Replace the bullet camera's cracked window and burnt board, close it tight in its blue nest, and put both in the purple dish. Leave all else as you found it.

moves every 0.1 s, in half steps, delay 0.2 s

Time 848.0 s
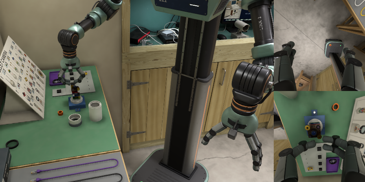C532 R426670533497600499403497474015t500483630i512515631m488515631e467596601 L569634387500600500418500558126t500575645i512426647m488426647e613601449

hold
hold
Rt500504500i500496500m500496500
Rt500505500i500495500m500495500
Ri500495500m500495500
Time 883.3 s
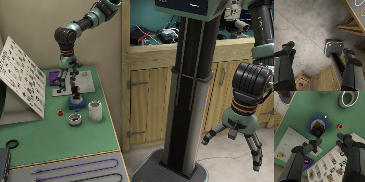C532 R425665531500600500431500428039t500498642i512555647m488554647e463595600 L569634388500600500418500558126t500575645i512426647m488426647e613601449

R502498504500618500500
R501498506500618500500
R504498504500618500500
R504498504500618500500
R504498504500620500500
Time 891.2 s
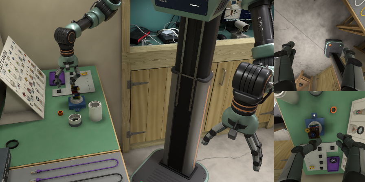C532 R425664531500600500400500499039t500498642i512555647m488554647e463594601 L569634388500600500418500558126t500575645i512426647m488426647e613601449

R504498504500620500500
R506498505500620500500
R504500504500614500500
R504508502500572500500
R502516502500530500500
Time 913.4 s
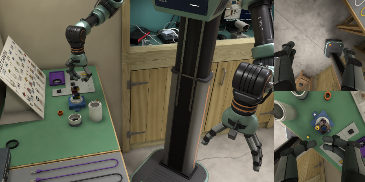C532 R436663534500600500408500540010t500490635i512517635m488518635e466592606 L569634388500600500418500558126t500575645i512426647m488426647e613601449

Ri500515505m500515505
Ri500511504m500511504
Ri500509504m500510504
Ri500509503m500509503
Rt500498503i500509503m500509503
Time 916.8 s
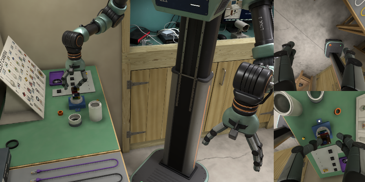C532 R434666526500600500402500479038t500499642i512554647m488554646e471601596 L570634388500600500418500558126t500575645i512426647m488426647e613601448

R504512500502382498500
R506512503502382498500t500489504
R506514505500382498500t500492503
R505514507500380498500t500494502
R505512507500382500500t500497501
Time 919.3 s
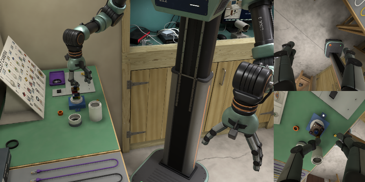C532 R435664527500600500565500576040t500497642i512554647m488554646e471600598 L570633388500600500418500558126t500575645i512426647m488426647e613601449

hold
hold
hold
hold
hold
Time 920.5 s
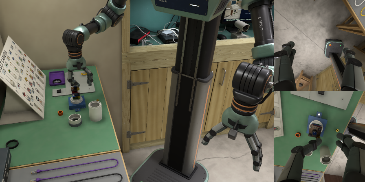C532 R435665527500600500591499542039t500498642i512554647m488554646e471601597 L569634388500600500418500558126t500575645i512426647m488426647e613601449

R500498500500620500500
R500498500498618500500
R500498498500618500500
R498498500500618500500
R498498500500618500500
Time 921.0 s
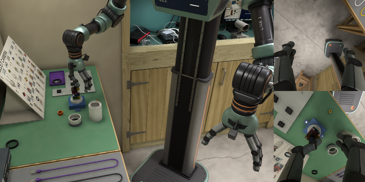C532 R435665526500600500575500434039t500498642i512554647m488554646e471601597 L569634388500600500418500558126t500575645i512426647m488426647e613601449

R498498500500618500500
R498498500500616500500
R498500502500620500500
R500500504500618502500
R500498504500620502500
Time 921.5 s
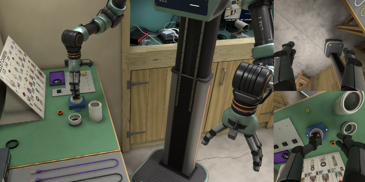C532 R434665526500600500480500402039t500498642i512554647m488554646e471601596 L569634388500600500418500558126t500575645i512426647m488426647e613601449

R500498504500620500500
R500498504500618500500
R500498504500620500500
R500498504500618500500
R501498506500616502500
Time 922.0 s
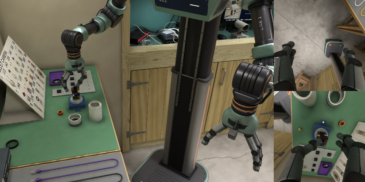C532 R433665526500600501405500470039t500498642i512554647m488554646e470601596 L569634388500600500418500558126t500575645i512426647m488426647e613601449

R501498506500618502500
R504498504498618500500
R504498502498618500500
R504498502500620500500
R504500502500618500500
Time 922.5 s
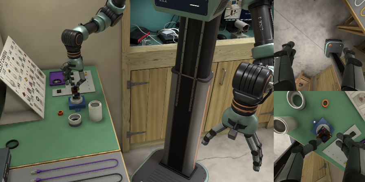C532 R434665527500600500426500568039t500498642i512554647m488554646e470600598 L569634388500600500418500558126t500575645i512426647m488426647e613601449

R504500502500620500500
R504498502500618500500
R504504502500586500500
R504514502500540500500
R504516502500510500500
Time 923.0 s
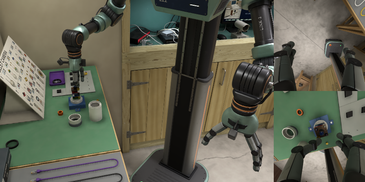C532 R434665527500600500514500599039t500498642i512554647m488554646e470600598 L569634388500600500418500558126t500575645i512426647m488426647e613601449

R502510504500500500500
R499508506502466500500t500497502
R497508506502420500500t500495503
R497506506502390500500t500493505
R497506506500380500500t500490506
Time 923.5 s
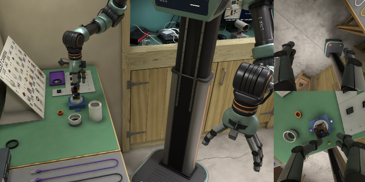C532 R434667527500600500495500600037t500500640i512554647m488554646e471601597 L570634387500600500418500558126t500575645i512426647m488426647e613601449

R496508504500380500500t500489507
R496508502500378500500t500488507
R496508502502378500500t500487507
R498510500502380500500t500486506
R498512500500378498500
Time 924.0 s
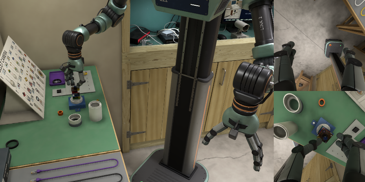C532 R434666527499600500411500545039t500498643i512554647m488554646e471601597 L570634388500600500418500558126t500575645i512426647m488426647e613601448

R500512500500378498500t500487504
R502512500500380500500t500488504
R504512500500378500500t500491503
R504512500500378498500t500494503
R506510503502378498500t500496503
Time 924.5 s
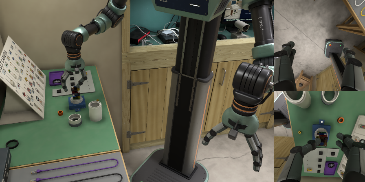C532 R433666526499600500417499445042t500495642i512554647m488554646e471602596 L569634387500600500418500558126t500575645i512426647m488426647e613601448

R506510503500380500500t500498503
R506510503500378500500t500499504
R506510503500376498500t500501503
R504510502500380498500t500500504
R502512502500382498500t500497503
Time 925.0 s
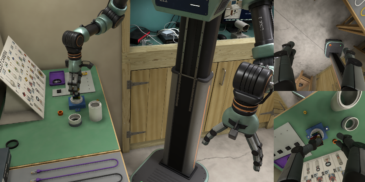C532 R434666526500600500509500400037t500499642i512554647m488554646e472602595 L570634388500600500418500558126t500575645i512426647m488426647e613601449

R504512504500378500500t500493504
R504512504500376500500t500489503
R503512506500378498500t500485503
R501512506500380498500t500482503
R501510506500378500500t500483503
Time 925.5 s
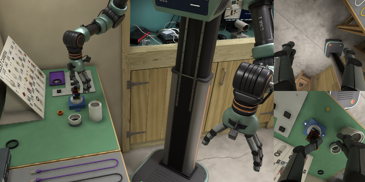C532 R435666526500600500590500457039t500498642i512554647m488554646e472602596 L570634387500600500418500558126t500575645i512426647m488426647e613601448

R499508506500378500500t500486504
R497508506500380500500t500490506
R495508506500378500500t500497505
R496502504500400500500
R498492504500442500500t500496504
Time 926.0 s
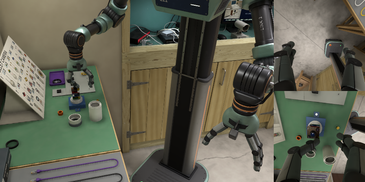C532 R435666527500600500582500557043t500494641i512554647m488554646e472601597 L570634388500600500418500558126t500575645i512426647m488426647e613601448

R500488504
R500490502t500497502
Rt500499501
R504496502
hold
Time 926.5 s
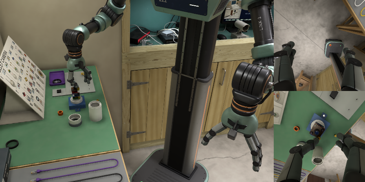C532 R434665527500600500565500576046t500490645i512554647m488554646e470600598 L569634387500600500418500558126t500575645i512426647m488426647e613601448

Rt500504499
Rt500507497
hold
Rt500505497
hold
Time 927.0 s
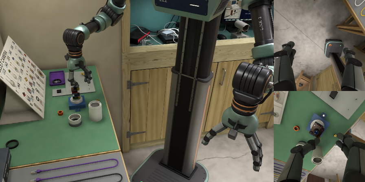C532 R435664527500600500565500576041t500495644i512554647m488554646e470600598 L569634387500600500418500558126t500575645i512426647m488426647e613601448

hold
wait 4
R502500500500546500500
R502502498500594500500
R502502498500618500500
R502500498500620500500
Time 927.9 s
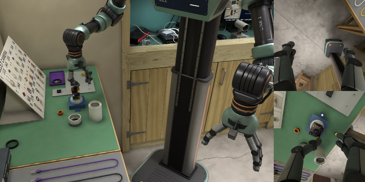C532 R435665527500600500579500561039t500498642i512554647m488554646e471600598 L569634388500600500418500558126t500575645i512426647m488426647e613601449

R500498500500620500500
R500498500500620500500
R500498500500620500500
R500498498500618500500
R498498498500618500500
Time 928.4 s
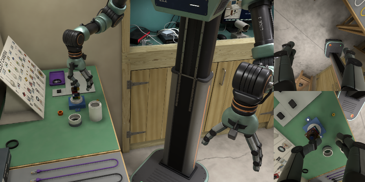C532 R435665526500600500587500451039t500498642i512554647m488554646e471601597 L569634388500600500418500558126t500575645i512426647m488426647e613601449

R498500500500618500500
R498500502500620500500
R498498502500618502500
R498498502500620502500
R500498502500618500500
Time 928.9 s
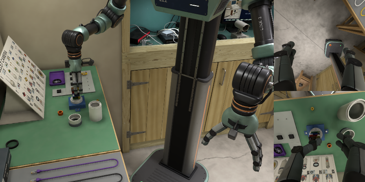C532 R434665526500600500511500401039t500498642i512554647m488554646e471601596 L569634387500600500418500558126t500575645i512426647m488426647e613601449

R500498504498616500500
R498498504500618500500
R500498504500620500500
R500498504500620500500
R501498506500616502500
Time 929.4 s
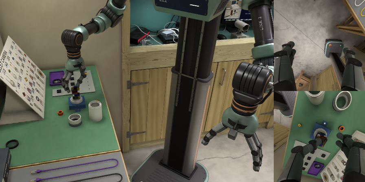C532 R433665526500600500413500451039t500498642i512554647m488554646e470601596 L569634388500600500418500558126t500575645i512426647m488426647e613601449

R501498506500620502500
R502498504498620500500
R502500504498620500500
R502500504500618500500
R504498502500620500500
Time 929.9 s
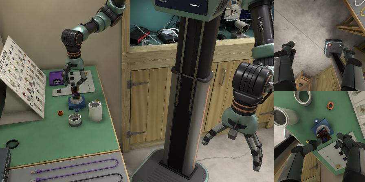C532 R433665527500600500413500550039t500498642i512554647m488554646e470600598 L569634388500600500418500558126t500575645i512426647m488426647e613601449

R504498502500618500500
R506498503500620500500
R506498503500620500500
R504506502500586500500
R502516502500540500500
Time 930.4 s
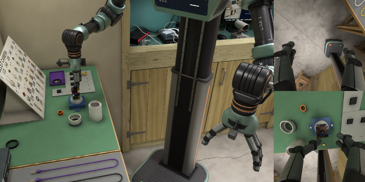C532 R434665527500600500501500600039t500498642i512554647m488554646e470600598 L569634387500600500418500558126t500575645i512426647m488426647e613601449

R502514502
R502508504
R502508504502466500500t500497503
R499508506502420500500t500495504
R497506506500390500500t500492505
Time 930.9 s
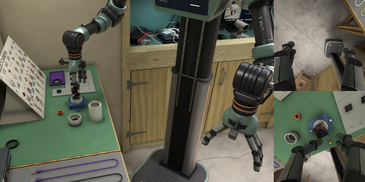C532 R434666527500600500517500598037t500500640i512554647m488554646e471601597 L570634387500600500418500558126t500575645i512426647m488426647e613601449

R497506506500380498500t500489506
R498508504500378500500t500487507
R498508502502378500500t500486507
R498510502502378500500t500485507
R498510500500376498500t500485507
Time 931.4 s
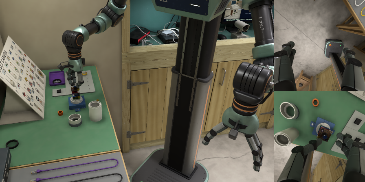C532 R434666527499600500423500563038t500498642i512554647m488554646e471601597 L570634388500600500418500558126t500575645i512426647m488426647e613601449

R500510500500380498500t500485506
R500512500500382500500
R502512500500378500500t500487505
R504512500500378498500t500489504
R506512503502378498500t500492504
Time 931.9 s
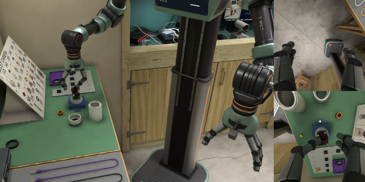C532 R433666526499600500407499463041t500495643i512554647m488554646e471601596 L569634387500600500418500558126t500575645i512426647m488426647e613601448

R506512503500380500500t500495503
R506512503500380500500t500497503
R506512505500380498500t500498503
R506510505500380498500t500499503
R504510504500380498500
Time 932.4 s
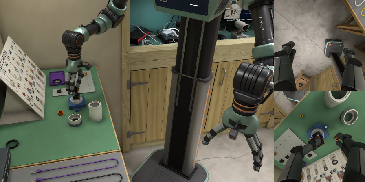C532 R434666526500600500486500401039t500498642i512554647m488554646e472602595 L570634388500600500418500558126t500575645i512426647m488426647e613601449

R504510502500380500500t500496504
R504510502500380500500t500494504
R504512504500380500500t500491504
R503512506500380498500t500489504
R503512506500380498500t500487503
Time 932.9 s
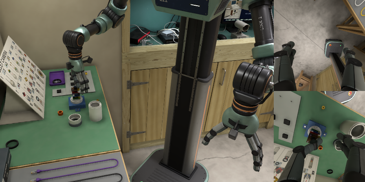C532 R435666526499600500573500432037t500500643i512554647m488554646e472602596 L570634388500600500418500558126t500575645i512426647m488426647e613601448

R501512506500380500500t500486503
R499510506500378500500
R497508506500378500500t500489505
R495508506500378500500t500491506
R496502504500400500500t500497505
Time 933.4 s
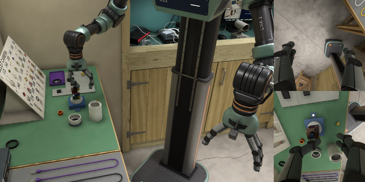C532 R435666527500600500592500539041t500495641i512554647m488554646e472601597 L570634388500600500418500558126t500575645i512426647m488426647e613601448

R498492504500444500500t500501504
R500488502500480500500t500502503
R500490502
Rt500502498
hold
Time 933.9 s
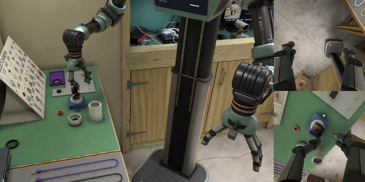C532 R434665527500600500565500576040t500497645i512554647m488554646e471600598 L569634387500600500418500558126t500575645i512426647m488426647e613601448

Rt500500497
R502500500500520500500
R502502498500566500500
R502502498500602500500
R502500498500616500500
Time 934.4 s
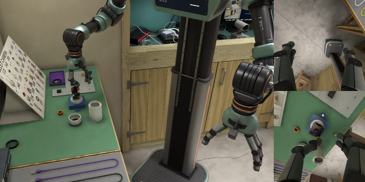C532 R435665527500600500579500561038t500498642i512554647m488554646e471600598 L569634388500600500418500558126t500575645i512426647m488426647e613601448

R502498500500616500500
R500498500500616500500
R500498500500618500500
R500500498500620500500
R498500498500620500500
